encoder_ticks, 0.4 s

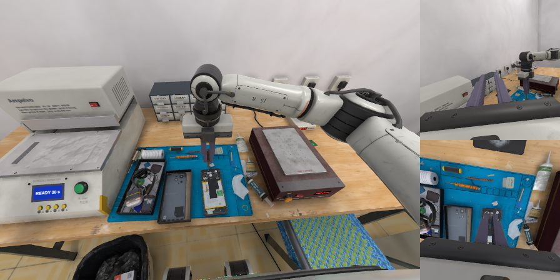R joints 85 16 -81 94 -94 98 79, 440 -26 93, 0 0 -100, -5 -100 0, 9. L joints 57 129 -70 126 30 47 -114, 377 344 355, 73 -68 1, -68 -73 0, 24. Torso joints 258. Base. Head -5 46. Camera 150 -7 479, 70 -6 -72, -9 -100 0
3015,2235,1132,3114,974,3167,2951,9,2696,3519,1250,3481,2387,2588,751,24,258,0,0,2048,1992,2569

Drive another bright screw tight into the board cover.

3001,2232,1146,3114,960,3179,3573,0,2696,3519,1250,3481,2387,2587,751,24,258,0,0,2048,1992,2568
